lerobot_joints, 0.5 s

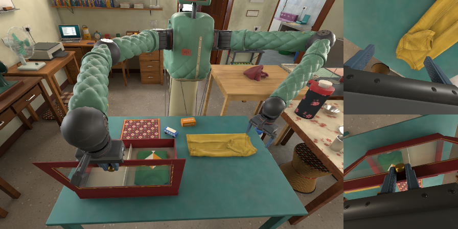R joints 99 28 -101 42 -77 101 -166, 1027 -381 366, -19 0 -98, -1 -100 0, 21. L joints 108 49 -125 106 96 -66 -9, 756 287 183, 0 0 -100, -88 -48 0, 110. Torso joints 728. Base. Camera 1324 -220 813, -77 6 -63, 5 100 3
{"right_j1.pos": 98.7, "right_j2.pos": 28.0, "right_j3.pos": -101.3, "right_j4.pos": 42.3, "right_j5.pos": -76.9, "right_j6.pos": 100.8, "right_j7.pos": -165.8, "right_grip.pos": 19, "left_j1.pos": 108.0, "left_j2.pos": 48.8, "left_j3.pos": -125.2, "left_j4.pos": 106.3, "left_j5.pos": 95.6, "left_j6.pos": -65.8, "left_j7.pos": -8.7, "left_grip.pos": 100, "t1.pos": 727.6, "forward.pos": 0.0, "left.pos": 0.0, "turn_left.pos": 0.0}

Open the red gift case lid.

{"right_j1.pos": 98.4, "right_j2.pos": 28.2, "right_j3.pos": -101.1, "right_j4.pos": 42.9, "right_j5.pos": -76.6, "right_j6.pos": 100.5, "right_j7.pos": -165.4, "right_grip.pos": 0, "left_j1.pos": 108.1, "left_j2.pos": 48.8, "left_j3.pos": -125.2, "left_j4.pos": 106.4, "left_j5.pos": 95.6, "left_j6.pos": -65.9, "left_j7.pos": -8.7, "left_grip.pos": 100, "t1.pos": 726.9, "forward.pos": 0.1, "left.pos": 0.1, "turn_left.pos": 0.0}
